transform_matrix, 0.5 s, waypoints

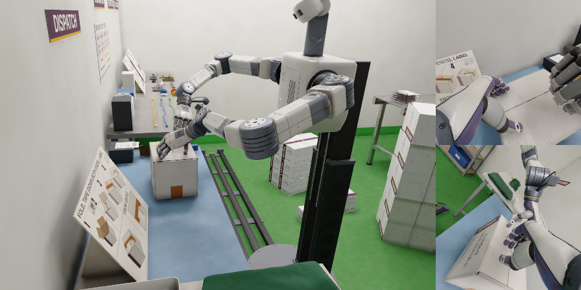R 519 -157 208, 22 20 -95, -4 98 20, 21, tips 16 26 126, 21 62 126, 4 62 126, -12 63 122, -27 64 109. L 572 -41 190, 7 -43 -90, -100 1 -8, 80, tips 16 2 124, 21 -93 125, 4 -94 125, -11 -94 121, -28 -95 107. Base. Camera 655 1118 702, -21 -90 -38, -98 21 3
right matrix: -0.974 -0.038 0.223 0.519 0.007 0.980 0.201 -0.157 -0.226 0.198 -0.954 0.208; gripper: 0.021; thumb: 0.016 0.026 0.126; index: 0.021 0.062 0.126; middle: 0.004 0.062 0.126; ring: -0.012 0.063 0.122; little: -0.027 0.064 0.109
left matrix: -0.042 -0.997 0.072 0.572 -0.902 0.007 -0.431 -0.041 0.429 -0.083 -0.899 0.190; gripper: 0.080; thumb: 0.016 0.002 0.124; index: 0.021 -0.093 0.125; middle: 0.004 -0.094 0.125; ring: -0.011 -0.094 0.121; little: -0.028 -0.095 0.107
base: 0.000 0.000 0.000

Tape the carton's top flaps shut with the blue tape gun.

right matrix: -0.901 0.231 0.368 0.526 0.374 0.843 0.386 -0.272 -0.221 0.485 -0.846 0.229; gripper: 0.025; thumb: 0.015 0.027 0.125; index: 0.021 0.066 0.126; middle: 0.004 0.067 0.126; ring: -0.012 0.068 0.122; little: -0.028 0.070 0.109
left matrix: -0.029 -0.997 0.066 0.574 -0.905 -0.002 -0.426 -0.041 0.425 -0.072 -0.902 0.181; gripper: 0.076; thumb: 0.014 -0.002 0.124; ring: -0.016 -0.092 0.122
